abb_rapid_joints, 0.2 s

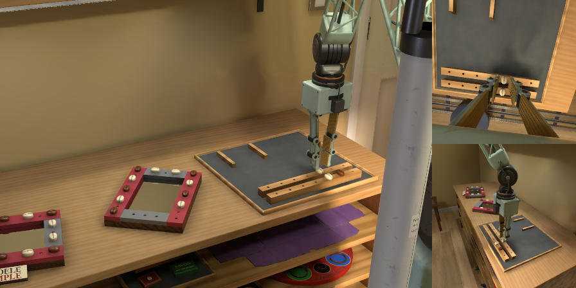R joints 23 50 98 0 32 -25, 777 -319 856, 0 0 -100, 2 -100 0, 30. Torso joints 159. Camera -496 745 1681, 79 -44 -43, -48 -88 1
MoveAbsJ [23.2,50.1,98.1,0.4,31.8,-24.6], vmax, fine, tool0;
g_MoveTo 29.9;
Set_torso [159.2];

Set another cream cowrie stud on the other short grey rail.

MoveAbsJ [23.2,51.0,98.0,0.4,31.0,-24.6], vmax, fine, tool0;
g_MoveTo 29.8;
